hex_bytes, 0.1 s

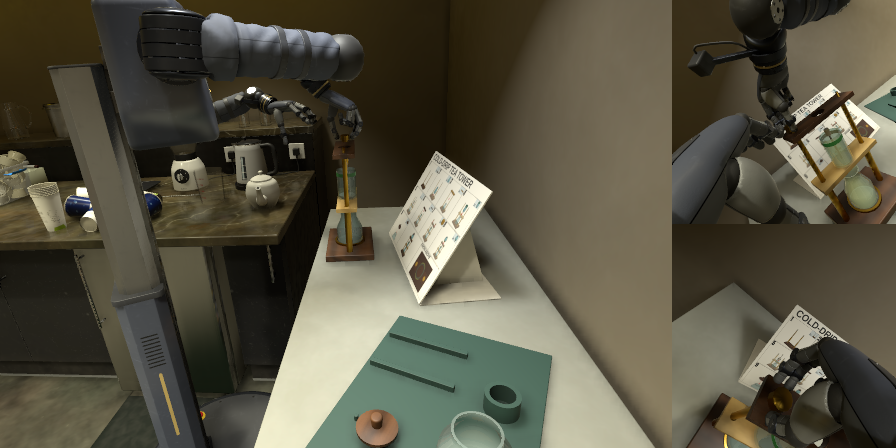R 12 200 1211, 0 100 0, 100 0 -3, 31, tips 15 24 124, 24 69 125, 7 69 125, -10 40 62, -22 40 56. L -140 192 1299, 39 83 -40, -74 54 39, 96, tips 15 12 123, 21 -106 124, 4 -106 125, -13 -107 122, -28 -104 102. Camera 1383, -3 37 93, 100 7 0

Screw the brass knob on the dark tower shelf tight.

8008008007FC7FC53CACD800800800800800800800800800800800800800800800800800800800800800000800800800800800800800800800800800800800800800
